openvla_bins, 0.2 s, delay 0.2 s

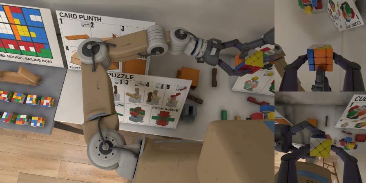R 364 -106 563, -7 28 96, 99 15 3, 53, tips 0 -35 146, 0 35 146. L 356 -97 589, 96 28 1, 26 -92 28, 53, tips 0 37 146, 0 -33 147. Base. Camera 1691, 1 -30 -95

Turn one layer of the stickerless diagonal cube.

128 128 128 128 128 128 130 128 123 128 128 132 128 128 128 128 128 128 128 77 128 128 128 128 128 128 128 128 128
